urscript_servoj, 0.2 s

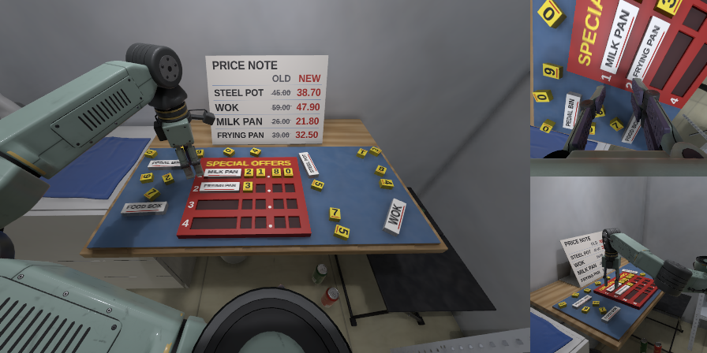R joints -87 109 75 105 67 99 43, 617 233 96, 0 -1 -100, -91 -42 0, 42. Torso joints 579. Base. Head 4 46. Camera 236 6 460, 69 5 -72, 8 -100 0
servoj([-1.5220, 1.8965, 1.3067, 1.8240, 1.1720, 1.7239, 0.7557])
rq_move(165)
set_torso([0.579])
set_base([0.000, 0.000, 0.0000])
set_head([0.0756, 0.8002])

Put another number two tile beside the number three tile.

servoj([-1.5408, 1.8859, 1.3517, 1.6971, 1.2209, 1.7342, 0.7915])
set_base([0.000, 0.000, 0.0001])
